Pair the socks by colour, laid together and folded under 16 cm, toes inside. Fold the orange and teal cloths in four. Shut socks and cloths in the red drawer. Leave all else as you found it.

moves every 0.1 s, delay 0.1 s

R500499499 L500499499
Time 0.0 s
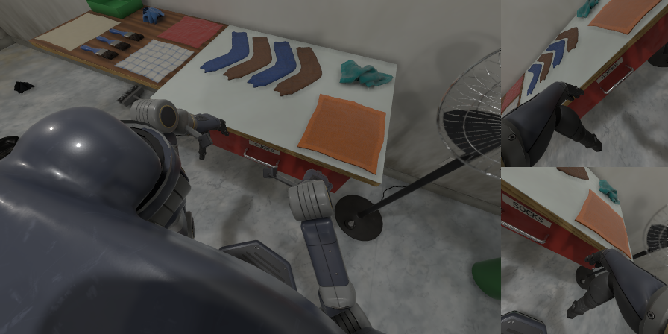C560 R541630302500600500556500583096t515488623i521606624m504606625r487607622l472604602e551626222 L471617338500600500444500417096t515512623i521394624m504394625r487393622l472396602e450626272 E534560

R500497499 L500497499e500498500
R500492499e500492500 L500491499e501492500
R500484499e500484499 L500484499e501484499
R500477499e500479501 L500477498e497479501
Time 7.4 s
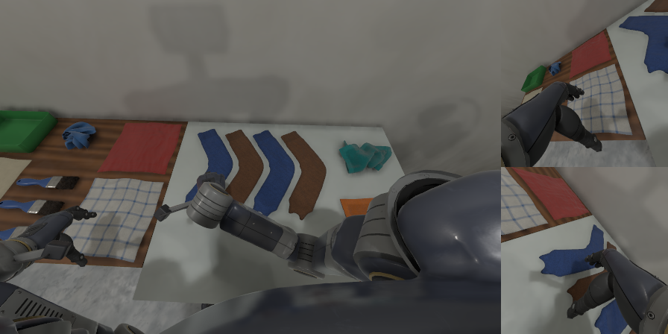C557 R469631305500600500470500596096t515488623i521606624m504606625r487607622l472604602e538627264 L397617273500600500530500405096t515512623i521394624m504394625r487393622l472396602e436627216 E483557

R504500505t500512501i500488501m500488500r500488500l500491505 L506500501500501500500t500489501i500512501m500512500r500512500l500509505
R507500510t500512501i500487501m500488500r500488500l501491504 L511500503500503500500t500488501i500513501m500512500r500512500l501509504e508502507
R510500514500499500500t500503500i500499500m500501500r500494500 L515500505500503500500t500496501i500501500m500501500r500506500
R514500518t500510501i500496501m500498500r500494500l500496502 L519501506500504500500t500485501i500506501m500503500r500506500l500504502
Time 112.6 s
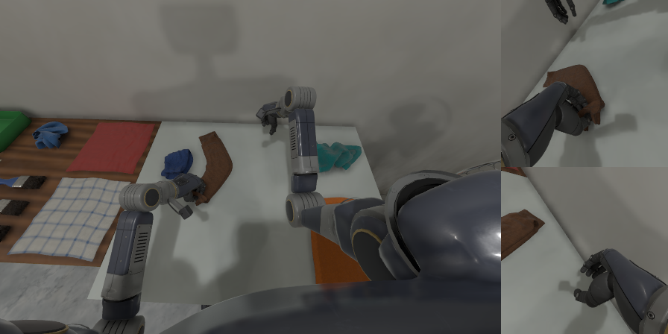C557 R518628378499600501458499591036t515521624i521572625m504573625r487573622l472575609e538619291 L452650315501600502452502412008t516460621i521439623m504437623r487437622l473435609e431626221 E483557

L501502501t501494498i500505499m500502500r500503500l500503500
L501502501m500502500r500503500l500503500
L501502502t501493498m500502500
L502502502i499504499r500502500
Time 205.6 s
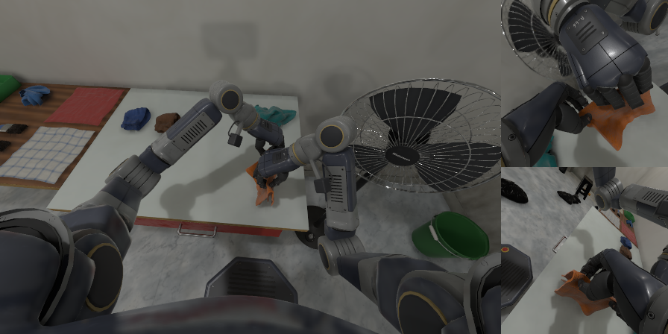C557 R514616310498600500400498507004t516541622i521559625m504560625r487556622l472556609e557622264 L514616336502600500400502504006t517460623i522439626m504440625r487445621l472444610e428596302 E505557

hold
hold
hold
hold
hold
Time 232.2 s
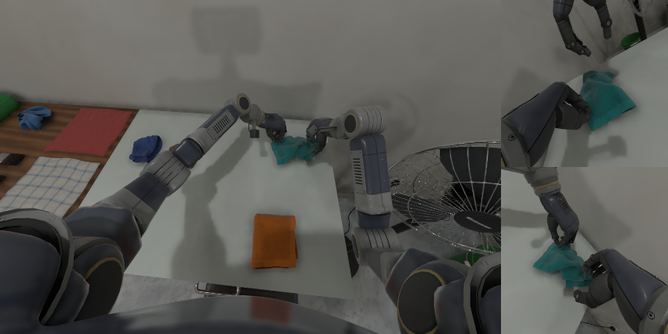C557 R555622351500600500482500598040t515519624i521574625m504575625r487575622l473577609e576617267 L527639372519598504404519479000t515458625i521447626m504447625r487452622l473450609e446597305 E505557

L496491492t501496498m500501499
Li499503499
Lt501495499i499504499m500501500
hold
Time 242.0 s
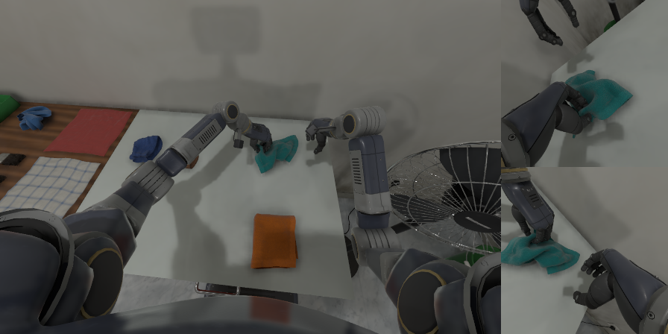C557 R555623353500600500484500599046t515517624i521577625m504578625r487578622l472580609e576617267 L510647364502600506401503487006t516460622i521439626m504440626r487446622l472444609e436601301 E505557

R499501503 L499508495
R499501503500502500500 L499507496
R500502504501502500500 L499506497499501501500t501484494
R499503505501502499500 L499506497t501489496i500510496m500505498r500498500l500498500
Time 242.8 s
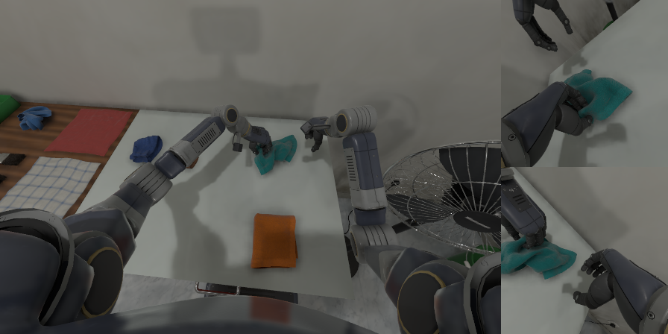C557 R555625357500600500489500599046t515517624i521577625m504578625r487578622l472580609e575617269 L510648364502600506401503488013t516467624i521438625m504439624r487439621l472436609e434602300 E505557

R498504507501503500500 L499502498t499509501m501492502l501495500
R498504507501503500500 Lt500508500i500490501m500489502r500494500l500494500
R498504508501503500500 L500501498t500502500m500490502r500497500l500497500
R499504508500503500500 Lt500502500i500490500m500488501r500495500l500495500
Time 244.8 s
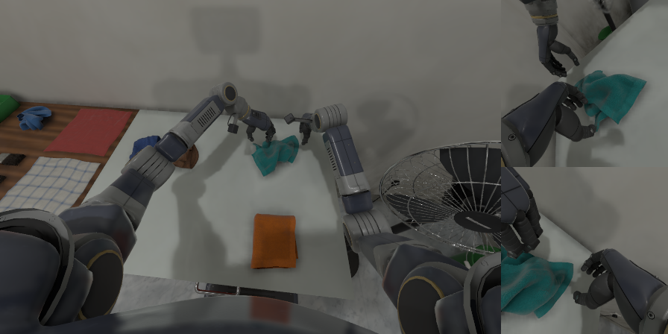C557 R552633372500600503509497600046t515517624i521577625m504578625r487578622l472580609e572614275 L509636371503600509400503499046t515484625i521423626m504422625r487422622l472421609e437593307 E505557

hold
hold
R499500500500501500500t500501500i500499500m500499500r500499500l500499500 L498499498t500507500i500493500m500493500r500493500l500493500
R498502502500503500500 L496499498500499499500
R496503504500506500500 L494498496500498499500
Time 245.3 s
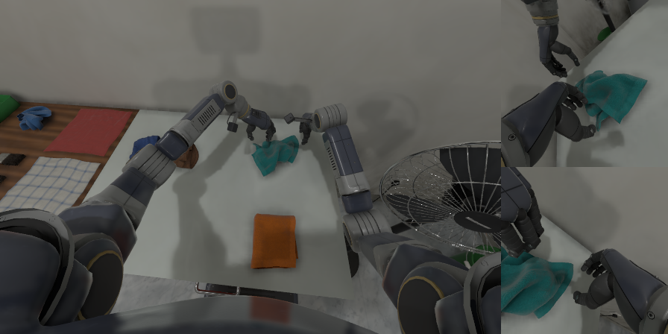C557 R552633372500600503509497600045t515517624i521577625m504577625r487578622l472580609e571614275 L509636371504600508400504500049t514485625i521421626m504421625r487420622l472418609e438593307 E505557

R495504506499508499500 L493497495500497498500
R494506507499509499500 L490496494500496498500
R493507508499511499500 L488495493500495497500
R493508509499511499500 L487495492499494497500
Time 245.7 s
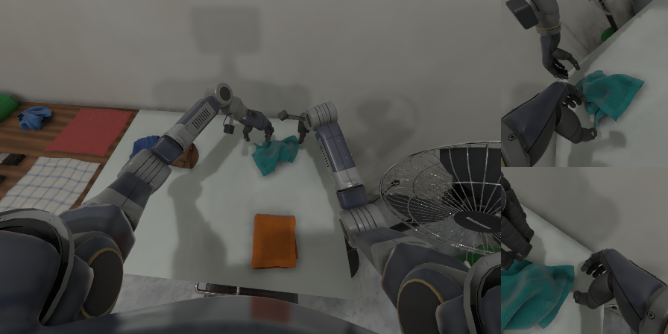C557 R550635375501600502520498598044t515518624i521576625m504577625r487577622l472579609e569613278 L506635370506599509400506495060t514490625i521416626m504416625r487415622l472414609e434595305 E505557

R493508509499511499500 L486495492499494497500e484507490
R494509508499510499500 L485494491499494496500
R495509507499509499500 L484494490499494496500
R496508505499506500500 L483494490499494496500
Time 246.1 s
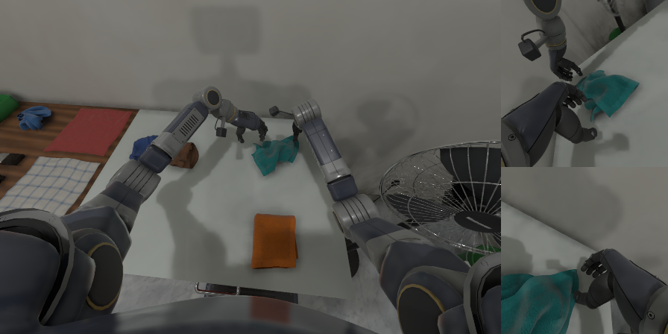C557 R547639379503600500536499593044t515518624i521576625m504577625r487577622l472579609e565610283 L500632367510599508402511486060t514490625i521416626m504416625r487415622l472414609e427599299 E505557

R497507503500504500500 L483494490499493496500
R499508501 L484494490499493497500
R500508500 L484494491499493497500
R500509499 L485494491499494496500
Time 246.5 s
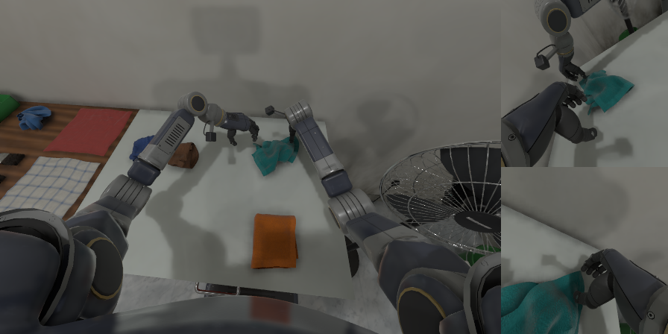C557 R546643381503600499542500591044t515518624i521576625m504577625r487577622l472579609e563608285 L493630363515599508404517476060t514490625i521416626m504416625r487415622l472414609e422604292 E505557

R500509500 L486495491499494496500
R500510499 L487495492499495497500
R500509499 L488495493500495498500
R500507499 L490496494500496498500
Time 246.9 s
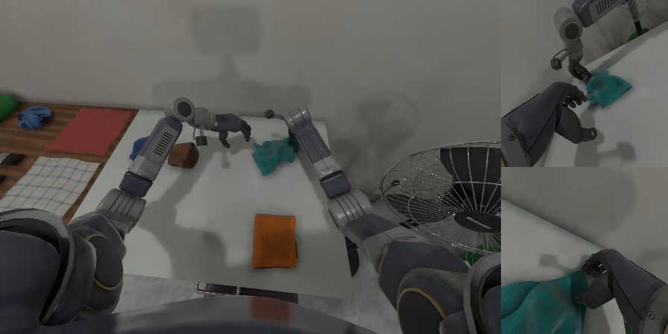C557 R546647381503600499542500591044t515518624i521576625m504577625r487577622l472579609e563609285 L487628360520598509408522467060t514490625i521416626m504416625r487415622l472414609e419609285 E505557

R500504499 L492497494499497498500
R500503499 L494498496499498499500
L497498497500499499500
hold
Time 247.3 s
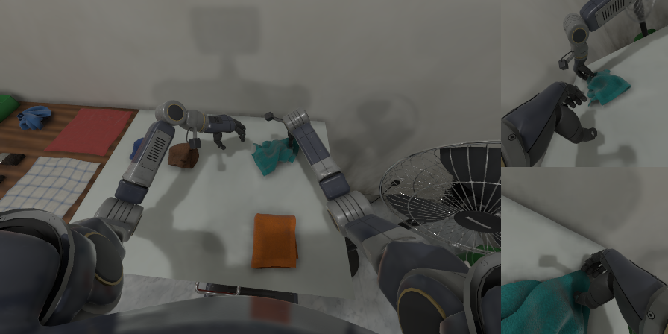C557 R546649381503600499542500591044t515518624i521576625m504577625r487577622l472579609e562609285 L483627358522597509410524462060t514490625i521416626m504416625r487415622l472414609e418611281 E505557

Rt501500500
Ri500501500
hold
R500502499t501500501
Ri500501501
R500501499t501499501l500501500
R501499498500499500500
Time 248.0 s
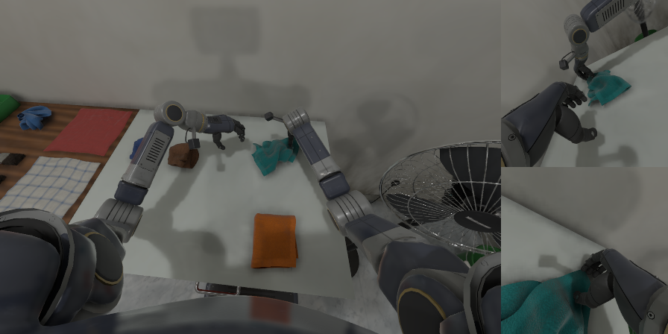C557 R546649382503600499542500591044t514517625i521576626m504577625r487577622l472579609e562609285 L483627358522597509411524462060t514490625i521416626m504416625r487415622l472414609e418611280 E505557

R501496497500497500500i500501500
R501494496500496500500t501499500i500501500
R501494495500495500500 L500499499
R501496494500493500500t500500499
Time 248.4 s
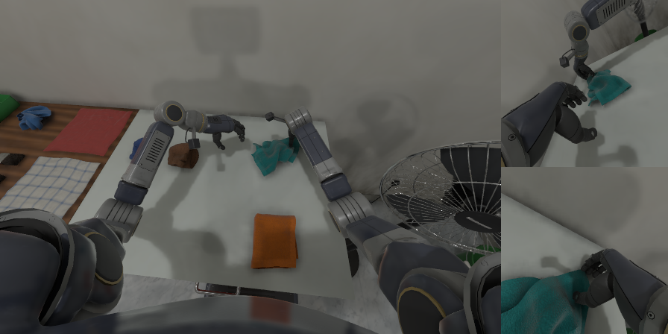C557 R546648380503600499538500593046t516516625i521577626m504577625r487577622l472580609e563610284 L483627357522597509411524462060t514490625i521416626m504416625r487415622l472414609e418611280 E505557

R501499493500491500500i500500499
R501501493500492500500
R501502495500495500500
R500504497
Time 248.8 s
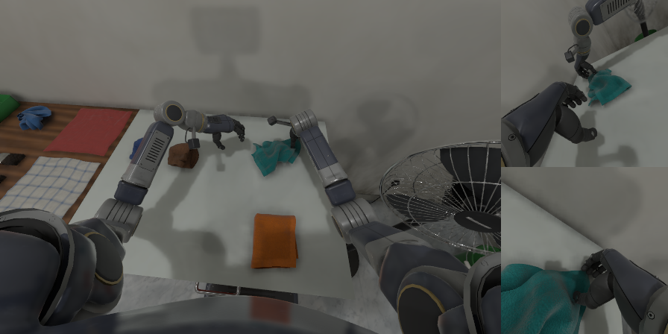C557 R546648378504600499527500596045t516517624i521577625m504577625r487577622l472580609e565612281 L483627358522597509411524462060t514490625i521416626m504416625r487415622l472414609e418611280 E505557

R500505498500499500500e503499500
R500505499
R501503499
hold
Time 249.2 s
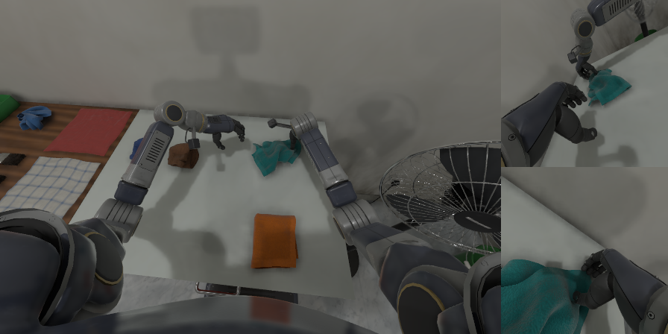C557 R546649378504600499525500597045t516516624i521577625m504576625r487577622l472580609e566612280 L483627358522597510411524462060t514490625i521416626m504416625r487415622l472414609e418611280 E505557

Rt499501500
hold
Rt499501501i500500501m500501501
R501502498500500501500t500503500i500499500m500499500r500495500l500494500
R501503498499500502500t500512499i500494500m500497500
R500503497t501521495i500489498m500494498r500495500l500495500
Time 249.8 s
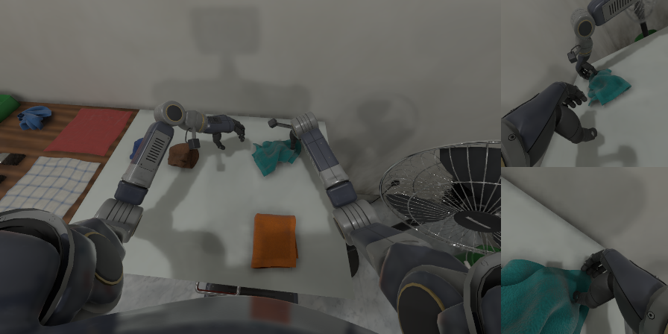C557 R546649378503600499525500597044t515518624i521576625m504576625r487574622l472576610e566612280 L483627358522597509411524462060t514490625i521416626m504416625r487415622l472414609e418611280 E505557

R500503496499500501500t502525493i500487497m500492498r500497500l500497500
R500502496t502520494i500489498m500492499r500495500l500496500
R500501496t501509498m500494500r500495500l500495500
R499501496t500505500i500494500m500495501r500494500l500494500
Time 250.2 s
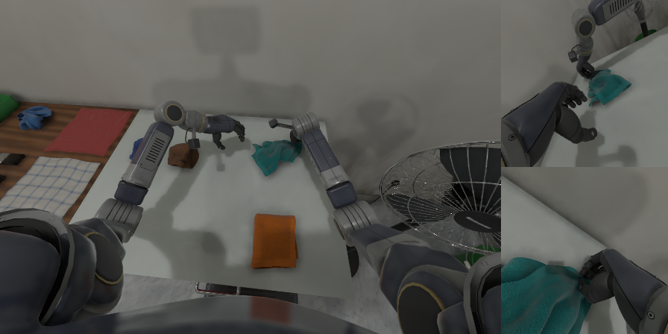C557 R546650377501600498525501597006t517544618i521563623m504566623r487569622l472571609e566613279 L483627358522597509411524462060t514490625i521416626m504416625r487415622l472414609e418611280 E505557

R499501496t500500501i500496500r500495500l500494500
R500501496m500497501r500495500l500495500
R500501496t499498502r500495500l500496500
R500501496t499499501l500497500
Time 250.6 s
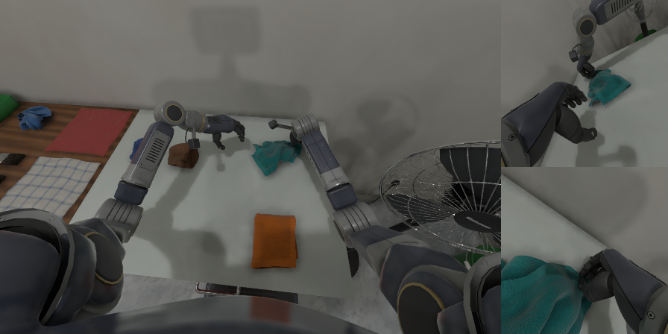C557 R546650376502600498525501597003t517543620i521561624m504561624r487562622l472564610e566613279 L483627358522597509411524462060t514490625i521416626m504416625r487415622l472414609e418611280 E505557

R499501496
R499501496t500507498i499494499m500497500r500498500l501498500
R499501496
R500501496t501511495i500491497m500496499l500498500
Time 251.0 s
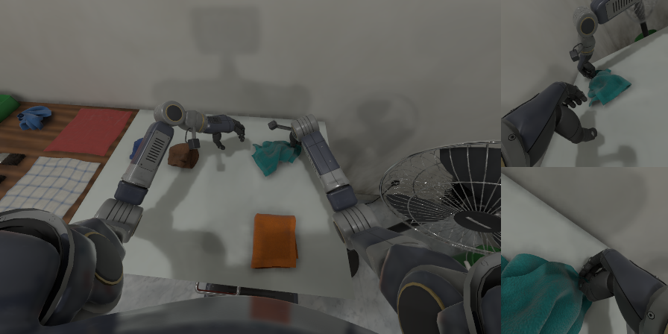C557 R545650375502600498525501597002t516543621i521560624m504559624r487559622l472561610e566614278 L483627358522597509411524462060t514490625i521416626m504416625r487415622l472414609e418611280 E505557

R500502495t501513495i500489497m500496499r500498500l500498500
Rm500496499l500498500
R499501496t501513494m500496499
R499502496t501514494i499488496m500495499r500498500l500498500
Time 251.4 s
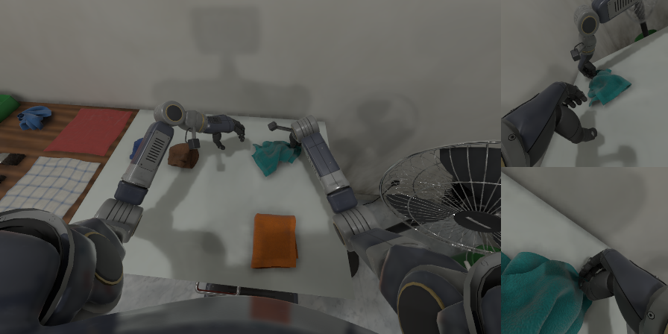C557 R545650374502600499525501597000t516543621i521560625m504557624r487557622l473559610e566614277 L483627358522597509411524462060t514490625i521416626m504416625r487415622l472414609e418611280 E505557

R500502496t501515494
Rl500498500
Rt502516493i500487495m501495498r500498499
hold
hold
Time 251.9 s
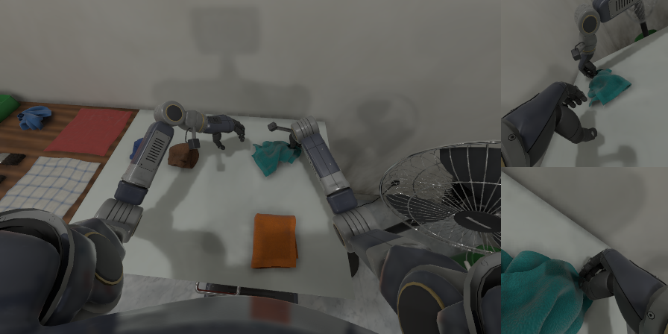C557 R545650373502600499525501597000t517544621i521560625m504557624r487554622l472556610e566615277 L483627358522597509411524462060t514490625i521416626m504416625r487415622l472414609e418611280 E505557

R500502498l500499500
hold
R500501498
R500499498
R500496498
R500491498
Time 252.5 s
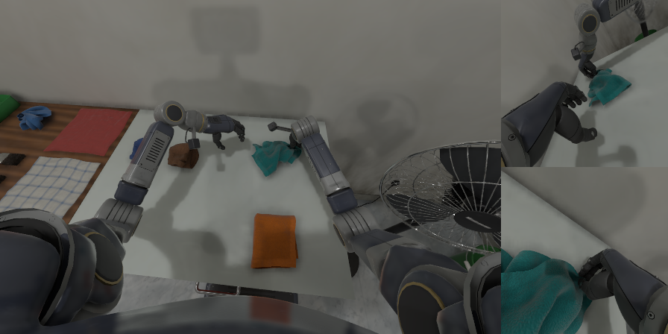C557 R545649373502600498525502597000t517544621i522560625m505557624r487554621l472555610e566615276 L483627358522597509411524462060t514490625i521416626m504416625r487415622l472414609e418611280 E505557

R500487498
R500485498
R500484498
R500484498
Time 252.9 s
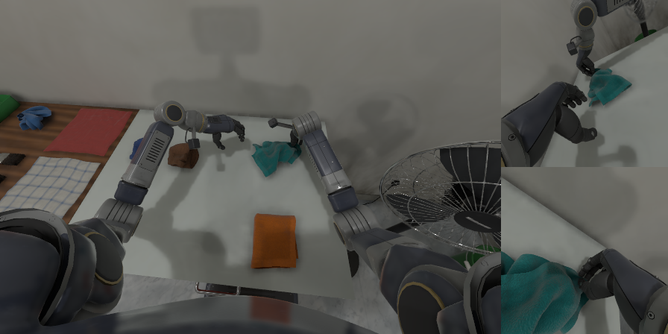C557 R545644372501600498525502597000t517544621i522560625m505557624r487554621l472555610e567614277 L483627358522597509411524462060t514490625i521416626m504416625r487415622l472414609e418611280 E505557

R500485498
R500486498
R500489498
R500492499
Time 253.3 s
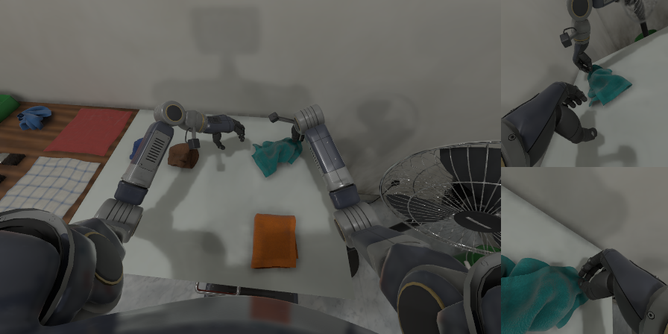C557 R545638372501600498525502597000t517544621i522560625m505557624r487554621l472555610e567613279 L483627358522597509411524462060t514490625i521416626m504416625r487415622l472414609e418611280 E505557

R500495499
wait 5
R501499499
hold
hold
